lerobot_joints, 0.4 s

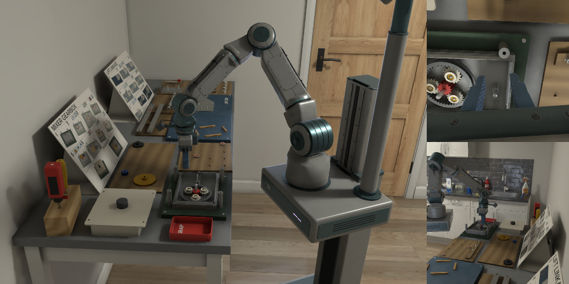R joints -98 -42 -117 118 -49 52 27, 423 -235 101, 0 0 -100, -29 -96 0, 36. Torso joints 558. Base. Camera 823 1069 842, -33 -84 -44, -93 36 1
{"j1.pos": -98.5, "j2.pos": -41.9, "j3.pos": -116.5, "j4.pos": 118.2, "j5.pos": -49.0, "j6.pos": 52.2, "j7.pos": 26.8, "grip.pos": 33, "t1.pos": 558.0, "forward.pos": 0.0, "left.pos": 0.0, "turn_left.pos": 0.0}

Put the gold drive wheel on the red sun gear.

{"j1.pos": -109.6, "j2.pos": -52.6, "j3.pos": -121.4, "j4.pos": 97.3, "j5.pos": -50.8, "j6.pos": 61.0, "j7.pos": 22.2, "grip.pos": 33, "t1.pos": 558.1, "forward.pos": 0.0, "left.pos": 0.0, "turn_left.pos": 0.0}
